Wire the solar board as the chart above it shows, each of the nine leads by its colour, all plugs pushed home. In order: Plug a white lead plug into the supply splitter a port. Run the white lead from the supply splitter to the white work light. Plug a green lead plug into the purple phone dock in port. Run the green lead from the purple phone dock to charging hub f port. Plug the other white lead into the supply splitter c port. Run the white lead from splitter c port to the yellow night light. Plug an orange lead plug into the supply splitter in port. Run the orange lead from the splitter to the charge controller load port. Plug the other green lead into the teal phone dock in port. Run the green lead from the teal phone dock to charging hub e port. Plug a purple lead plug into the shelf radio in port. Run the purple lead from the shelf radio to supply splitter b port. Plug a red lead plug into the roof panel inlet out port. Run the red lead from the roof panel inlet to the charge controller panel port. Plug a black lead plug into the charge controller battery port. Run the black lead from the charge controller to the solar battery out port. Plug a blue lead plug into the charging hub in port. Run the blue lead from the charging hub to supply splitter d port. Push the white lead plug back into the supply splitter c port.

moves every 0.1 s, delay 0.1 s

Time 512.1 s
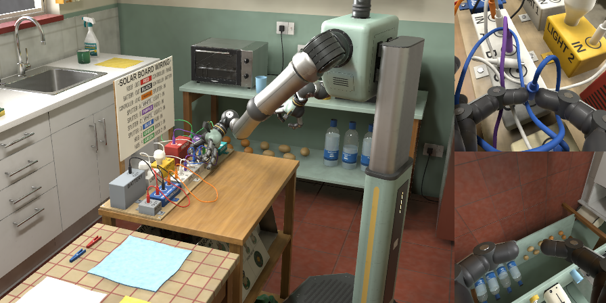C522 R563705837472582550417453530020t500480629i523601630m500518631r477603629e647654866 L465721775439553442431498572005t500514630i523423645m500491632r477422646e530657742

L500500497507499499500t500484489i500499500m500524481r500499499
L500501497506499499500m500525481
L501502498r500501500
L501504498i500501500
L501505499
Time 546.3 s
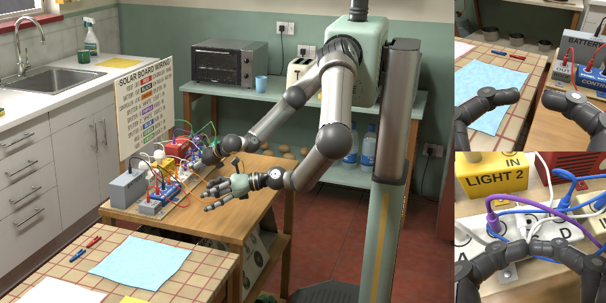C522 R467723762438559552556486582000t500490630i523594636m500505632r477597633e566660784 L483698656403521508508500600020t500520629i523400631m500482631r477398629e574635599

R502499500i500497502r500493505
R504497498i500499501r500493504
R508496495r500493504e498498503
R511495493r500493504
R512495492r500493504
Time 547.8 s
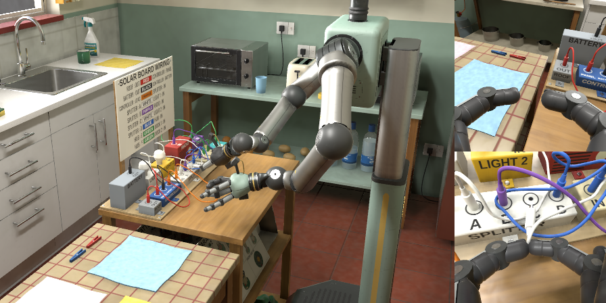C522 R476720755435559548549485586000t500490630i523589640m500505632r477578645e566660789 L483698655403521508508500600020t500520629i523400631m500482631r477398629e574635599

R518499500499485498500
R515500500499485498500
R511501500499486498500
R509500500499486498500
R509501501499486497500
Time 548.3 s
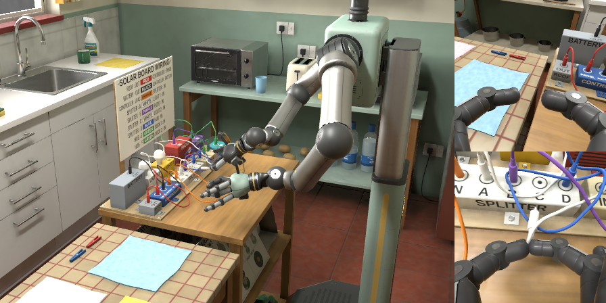C522 R484721754427563527523485596000t500490630i523589640m500505632r477578645e572662807 L483698656403521508508500600020t500520629i523400631m500482631r477398629e574635599

R509501502499486497500e518505524
R510501502499486498500e518504523
R509500502499486498500
R509501501500486498500
R508502501501486498500
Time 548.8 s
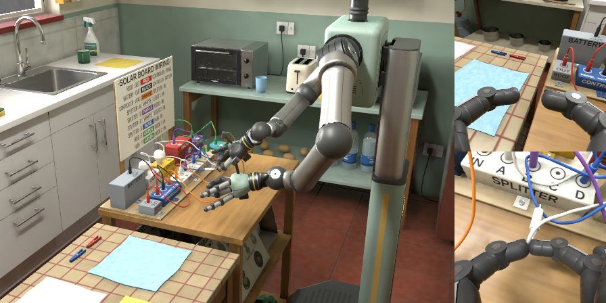C522 R488722754426567507496486599000t500490630i523589640m500505632r477578645e583666819 L483698656403521508508500600020t500520629i523400631m500482631r477398629e574635599

R507503501501485497500
R506502502501485497500
R507503502501485497500t500509493e509498513
R507503501501485497500e505496512
R507503501501485497500e504496510
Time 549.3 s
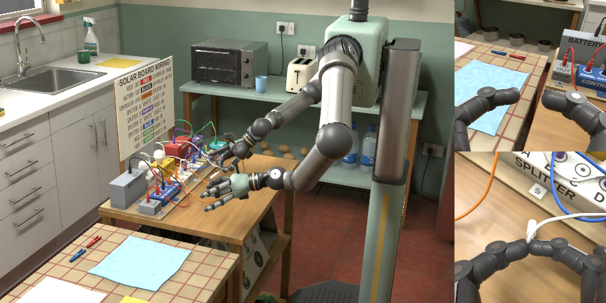C522 R492725754431572489468484593000t500490630i523589640m500505632r477578645e591666827 L483698656403521508508500600020t500520629i523400631m500482631r477398629e574635599

R507503501501485497500e502495509
R507503501501485497500
R507504501502484497500
R505504501503483498500
R505504501503482498500
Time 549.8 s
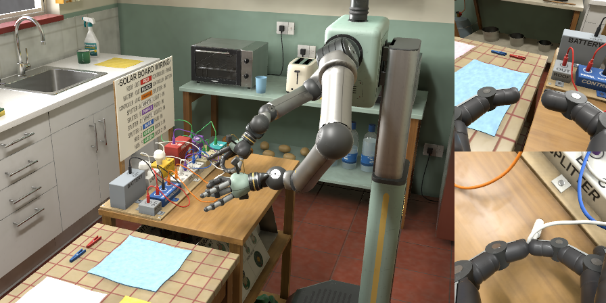C522 R496727754441576472441483579000t500490630i523589640m500505632r477578645e591663832 L483698656403521508508500600020t500520629i523400631m500482631r477398629e574635599

R505504500503483497500
R505504500503483498500e486488504
R505504500502484498500
R504503501501490498500
hold
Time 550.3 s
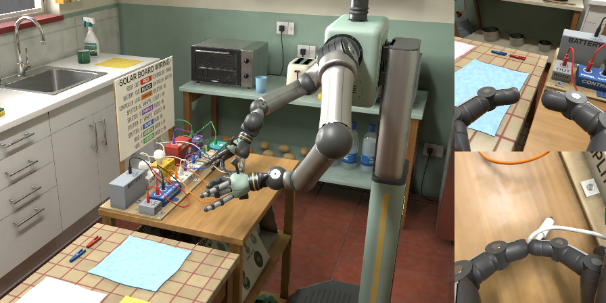C522 R498730754455580460419483557000t500490630i523589640m500505632r477577645e586658834 L483698656403521508508500600020t500520629i523400631m500482631r477398629e574635599

R501499500500499500500
hold
hold
hold
hold
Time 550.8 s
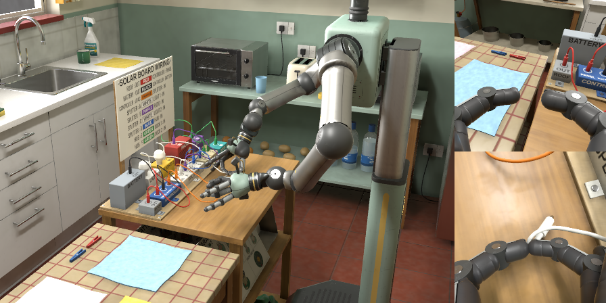C522 R498730754456580459418483555000t500490630i523589640m500505632r477577645e585658834 L483698656403521508508500600020t500520629i523400631m500482631r477398629e574635599

hold
R506497500501493500500
R510496499502485500500
R510497498503482500500
R510498498503482500500
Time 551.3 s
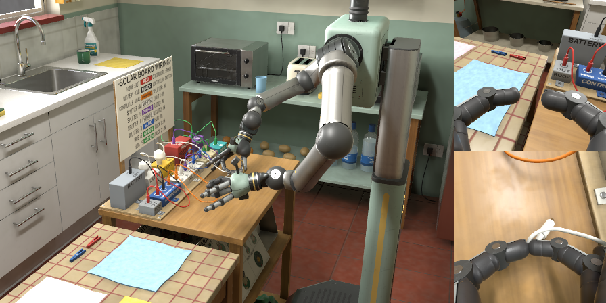C522 R501729753462581455411482542000t500490630i523589640m500505632r477577645e584656835 L483698656403521508508500600020t500520629i523400631m500482631r477398629e574635599

R509499498502483501500
R509502497502484501500
R509503496502484500500
R508504497502486500500
R505508499501491500500
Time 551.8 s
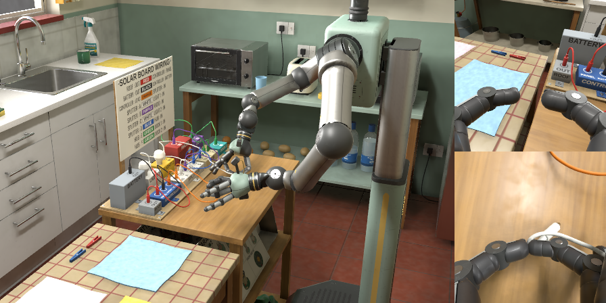C522 R505730751477583449403480512000t500490630i523589640m500505632r477577645e578652835 L483698656403521508508500600020t500520629i523400631m500482631r477398629e574635599

R503511500t500509494m500486491e496500496
R502507500t500505495i500503498m500492493r500507497e498500498
Rt500497497i500506496m500504497r500515492e499500500
Rt500491499i500512491m500512499r500523485
Rt500490500m500513500
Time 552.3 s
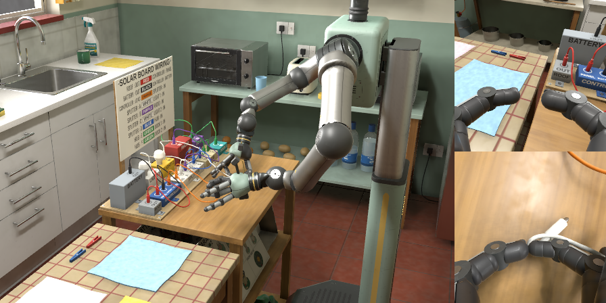C522 R506734751480583448402480507000t500489628i523592638m500507630r477587641e576652833 L483698656403521508508500600020t500520629i523400631m500482631r477398629e574635599

Rm500512501r500510492
Rt500496500i500506495m500505500r500505495
Rm500501500
R501499502
R503496506
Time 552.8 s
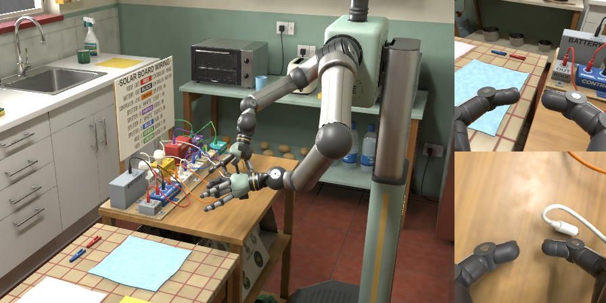C522 R506734751480583448402480507020t500480628i523602630m500518630r477601630e576652834 L483698656403521508508500600020t500520629i523400631m500482631r477398629e574635599

R505490511r500501500
R508479517500500501500
R509472519
R506480513
hold
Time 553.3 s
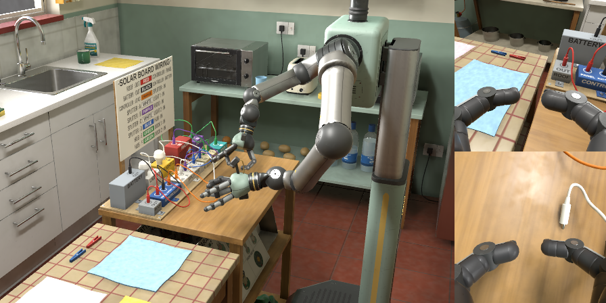C522 R509724758479583449402479507020t500480629i523603629m500518630r477603629e580648841 L483698656403521508508500600020t500520629i523400631m500482631r477398629e574635599

hold
hold
hold
R502499501
hold
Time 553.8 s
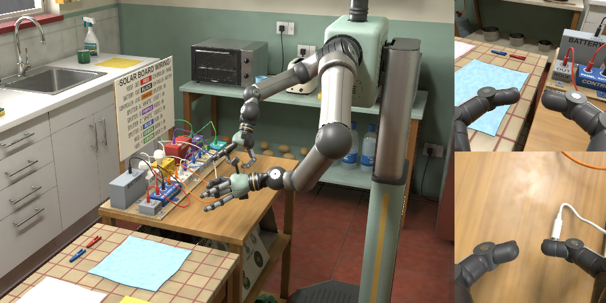C522 R509724758479583449402480507020t500480629i523603629m500518630r477603629e580648842 L483698656403521508508500600020t500520629i523400631m500482631r477398629e574635599

R502499501
hold
hold
R515499495
R527499491500501501500
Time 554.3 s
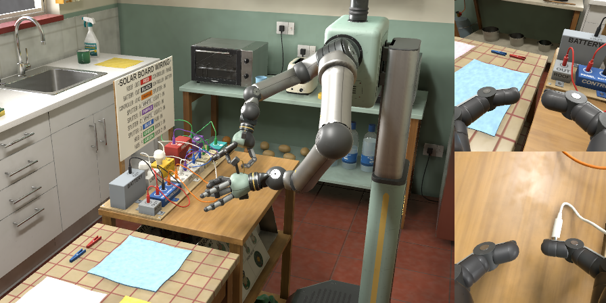C522 R510724758479583449402480507020t500480629i523603629m500518630r477603629e580648842 L483698656403521508508500600020t500520629i523400631m500482631r477398629e574635599

R523501493501503506500
R511501497503505512500e521506508
R502501499505506514500
R498500498507506515500
R495499498508506514500
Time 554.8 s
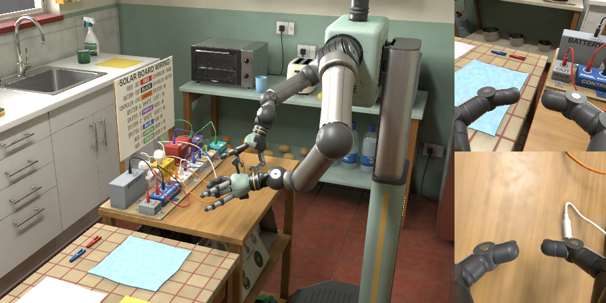C522 R516725755462581456408463512020t500480629i523603629m500518630r477603629e590651846 L483698656403521508508500600020t500520629i523400631m500482631r477398629e574635599

R494498498510507513500
R493498497511508512500
R492498497512509510500
R492497498513510508500
R491497497513510506500
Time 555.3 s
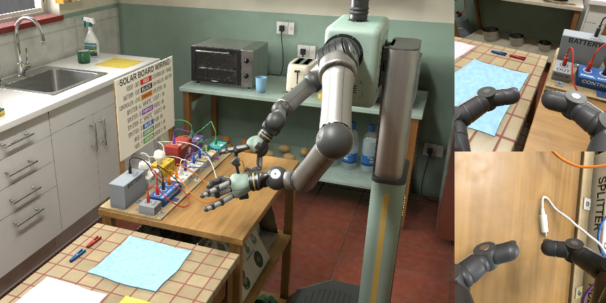C522 R512724755442578476419443514020t500480629i523603629m500518630r477603629e593657841 L483698656403521508508500600020t500520629i523400631m500482631r477398629e574635599

R490498497514510503500
R490498497514511501500
R490498497514511499500
R489498498514510496500
R489498498513511493500
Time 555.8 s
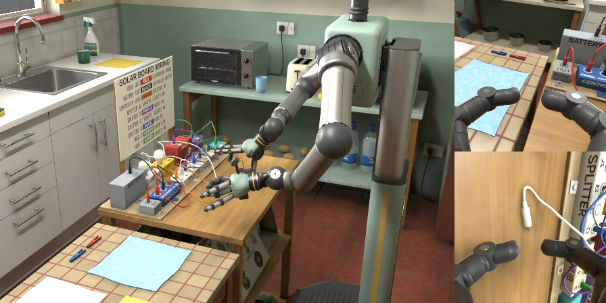C522 R505723754437577511424436513020t500480629i523603629m500518630r477603629e583660828 L483698656403521508508500600020t500520629i523400631m500482631r477398629e574635599

R491499498512511492500
R491500498511510491500
R491501499509510489500
R492502499508510488500
R493502499508509488500
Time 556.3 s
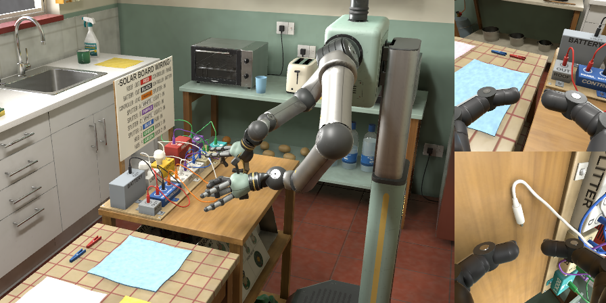C522 R500724753457582538416448517020t500480629i523603629m500518630r477603629e579668805 L483698656403521508508500600020t500520629i523400631m500482631r477398629e574635599

R493502499507509487500
R494503499506510487500
R496504500504509488500
R497503500502506491500
R500501501501503496500
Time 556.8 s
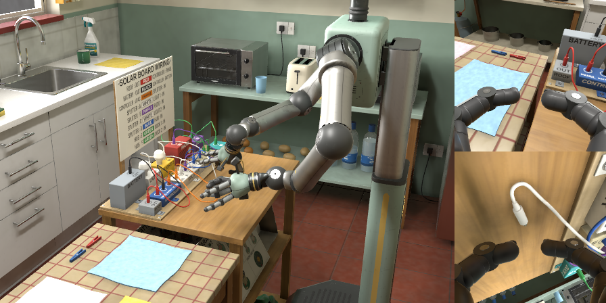C522 R497726753485584552410467527020t500480629i523603629m500518630r477603629e573665784 L483698656403521508508500600020t500520629i523400631m500482631r477398629e574635599

hold
hold
hold
hold
hold
hold
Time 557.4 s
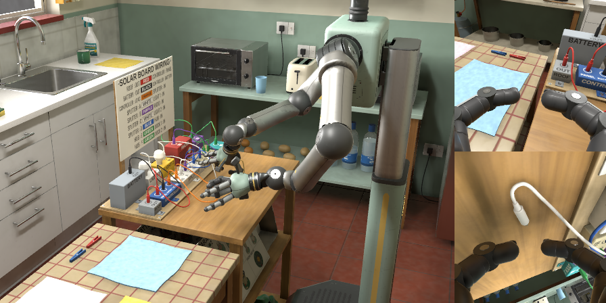C522 R497727753487584553409469529020t500480629i523603629m500518630r477603629e571664782 L483698656403521508508500600020t500520629i523400631m500482631r477398629e574635599

R501499500
R500499500
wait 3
R502499501
R503499503 B500502501
R503500506 B500504501
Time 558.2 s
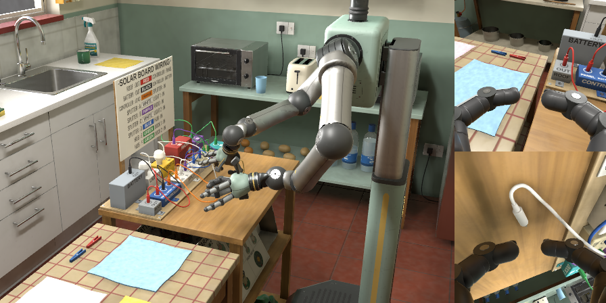C522 R497727753487584553410468529020t500480629i523603629m500518630r477603629e571664781 L483698656403521508508500600020t500520629i523400631m500482631r477398629e574635599

R504500508 B500507501
R505499509 B500509502
R505499511500501500500 B501510502
R506499514 B501512502
R506499516 B501513503
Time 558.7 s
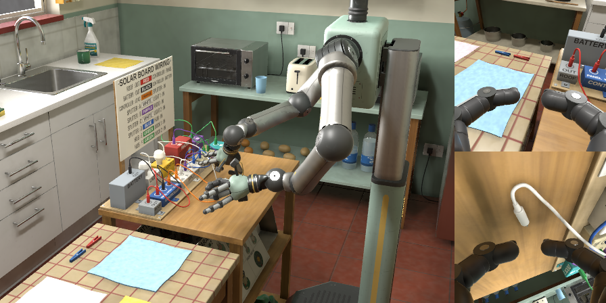C522 R497727753487584553409468528020t500480629i523603629m500518630r477603629e572666782 L482698651402521507508500600020t500520629i523400631m500482631r477398629e573635596

R507499517 B500514503
R508499517500501500500 B500515503
R508499517 B501516503
R508499517 B501515504
R507500517500501500500 B500515504
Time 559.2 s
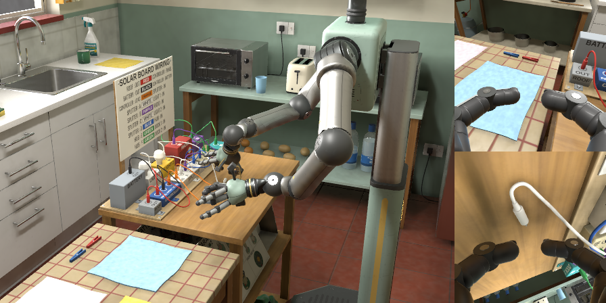C522 R497726753487584552409469529020t500480629i523603629m500518630r477603629e572669781 L480698642402521506507500600020t500520629i523400631m500482631r477398629e572635588

R507500517 B500515503
R508499517 B501514503
R507499514 B501512503
R505500514501501500500 B501512502
R505500511 B500510502
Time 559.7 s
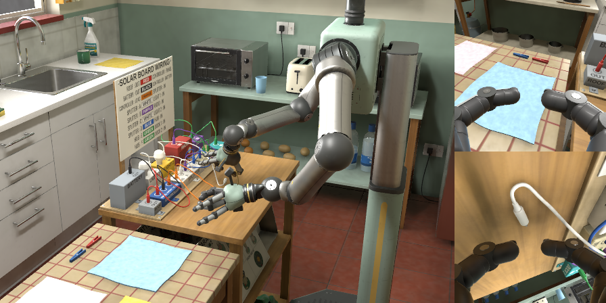C522 R497727753487584552409469528020t500480629i523603629m500518630r477603629e573671781 L478698633402521505505500600020t500520629i523400631m500482631r477398629e571635580

R504499509 B500508502
R504499506 B500505501
R503499505 B500503500
hold
hold
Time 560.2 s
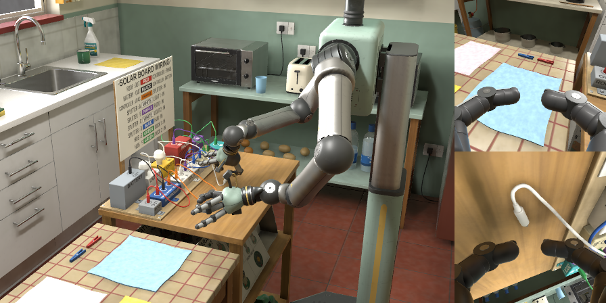C522 R497727752487584553409468528020t500480629i523603629m500518630r477603629e573672780 L477698629402521505505500600020t500520629i523400631m500482631r477398629e570635576

hold
hold
R500506501501495498500
R499512502501490497500
R498514503501488496500
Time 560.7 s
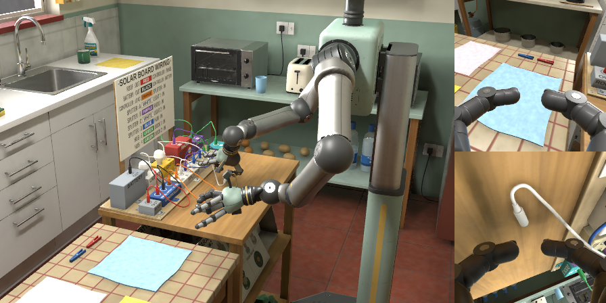C522 R497728753487584553408469525020t500480629i523603629m500518630r477603629e573672780 L477698629402521505505500600020t500520629i523400631m500482631r477398629e570635576

R498515502501489496500
R499515501501493498500
R501514500
R502511500
R501508500
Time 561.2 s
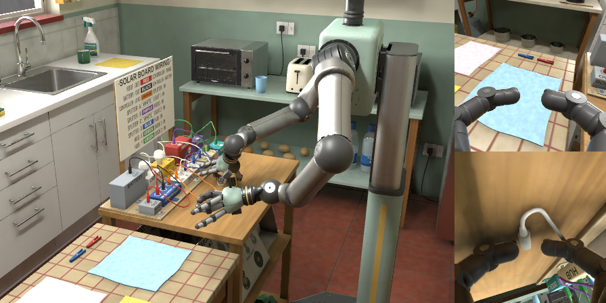C522 R495736754483583553404474510020t500480629i523603629m500518630r477603629e573671781 L477698629402521505505500600020t500520629i523400631m500482631r477398629e570635576

R501506500
Rt500500501
hold
hold
Rt500499502
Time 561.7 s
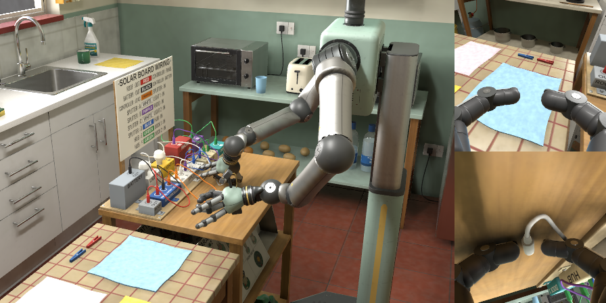C522 R496737753484584552404475510019t500481628i523603629m500518630r477603629e572671780 L477698629402521505505500600020t500520629i523400631m500482631r477398629e570635576

hold
R501504500
R501503499t500502501m500499500
Rt500505501m500495500
R501503499
Rt500505500m500495500
Rt500504500m500495500
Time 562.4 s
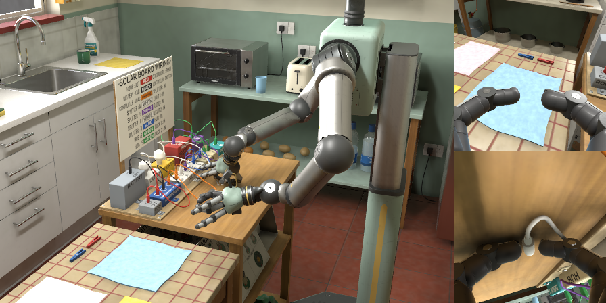C522 R496737753484584552404475510014t500483629i523603629m500515630r477603629e572671779 L477698629402521505505500600020t500520629i523400631m500482631r477398629e570635576

Rm500495500
Rt500503500m500495500
Rt500499500m500498500
Rt500502499i500499501m500497498r500499501
Rt500503498i500496504m500495497r500496503
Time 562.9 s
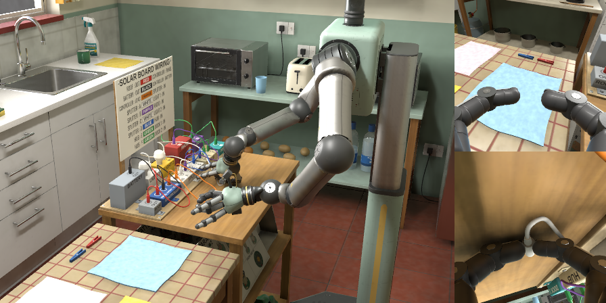C522 R496737753484584552404475510006t500486629i523603629m500510631r477603629e572671779 L477698629402521505505500600020t500520629i523400631m500482631r477398629e570635576

Ri500493506r500494505
Ri500493506r500493505
Rt500503499i500494505r500494505
R501501502r500494505
R501499502i500497502r500493505
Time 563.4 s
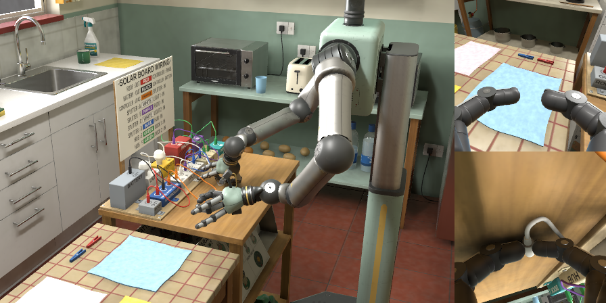C522 R496737753484584552404475510006t500486628i523596635m500509630r477597634e572671780 L477698629402521505505500600020t500520629i523400631m500482631r477398629e570635576

R501498502r500495504
R501496501m500496498r500498501
R502494501t500502499i500499501m500497498r500499500
R502493501r500502498
R501492500i500499500
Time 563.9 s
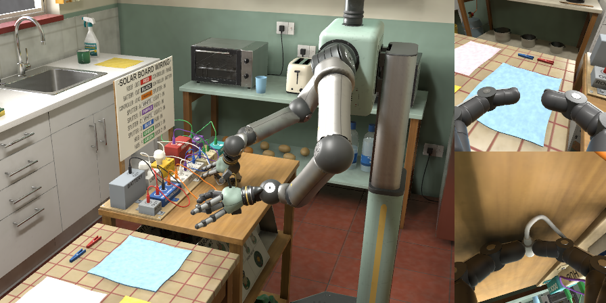C522 R495736753483583553404474510006t500486629i523593637m500509631r477590639e573671780 L477698629402521505505500600020t500520629i523400631m500482631r477398629e570635576

R501490500i500503498r500507495
R501487500
R501486501
R501490501
hold
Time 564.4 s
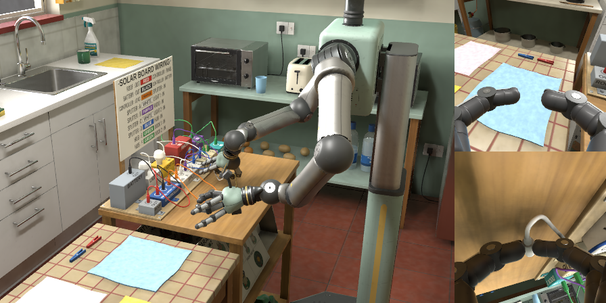C522 R495730753483583552404474510006t500486629i523594637m500510630r477594637e573671781 L477698629402521505505500600020t500520629i523400631m500482631r477398629e570635576

hold
hold
R508488498499500501500t500503499m500495498
R514478496498501502500t500505498i500499500m500493496r500499500
R509478498495502507500t500506497i500498502m500491495r500498502
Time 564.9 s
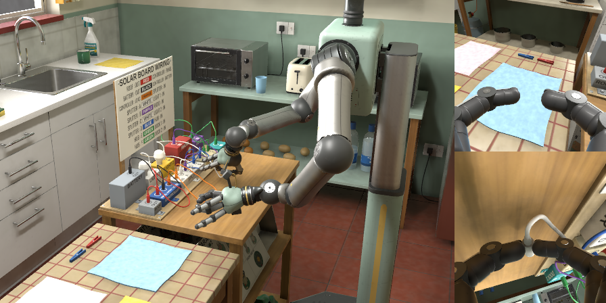C522 R497726752482584552404473511006t500486629i523595636m500509631r477595636e574672782 L477698629402521505505500600020t500520629i523400631m500482631r477398629e570635576

R500481500492504512500t500507496i500497502m500489493r500497502
R495483502491504514500i500498502m500490494r500498502
R494485503490504514500t500506497
R494487503489504513500i500497502r500497502
R493488503488504513500i500498501r500498501
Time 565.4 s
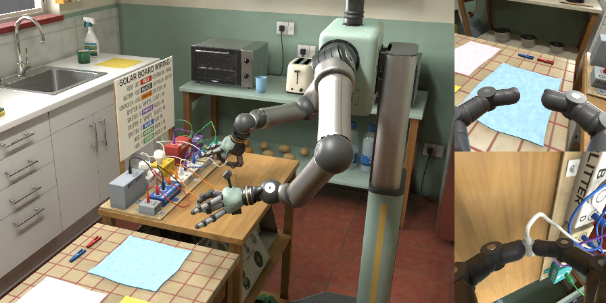C522 R496717752466585539413455523006t500486629i523590640m500510631r477590640e580672791 L477698629402521505505500600020t500520629i523400631m500482631r477398629e570635576

R493488504488504513500
R492489505488504513500
R492490505487503512500
R491490504487503511500
R491490505487503511500
